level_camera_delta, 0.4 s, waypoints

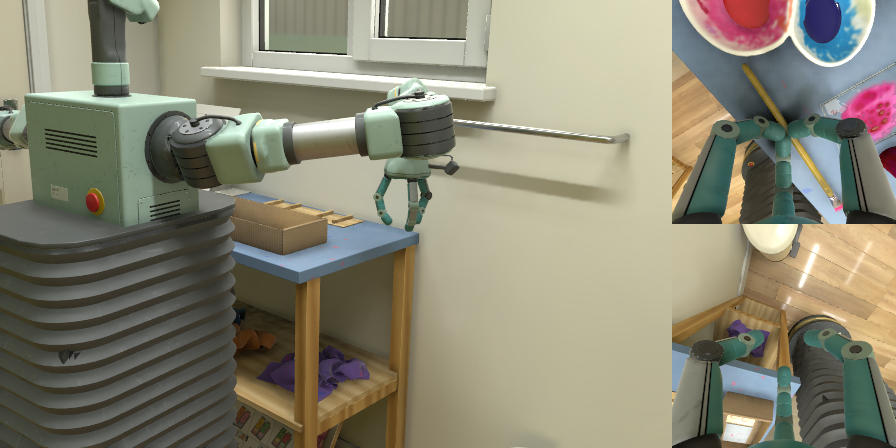R 148 358 1382, 0 100 -1, -77 -1 -64, 52, tips 0 -35 147, 30 17 147, -29 17 147. L -675 481 1997, 12 99 10, 64 -16 75, 2, tips 0 13 132, 6 -4 132, -5 -4 133. Base. Camera 483, 1 26 97, 100 -2 0

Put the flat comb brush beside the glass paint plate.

R500500500500500500499t500500500i500500500m500500500 L500499500500500500516t500515510i516492509m484491509 B500500500
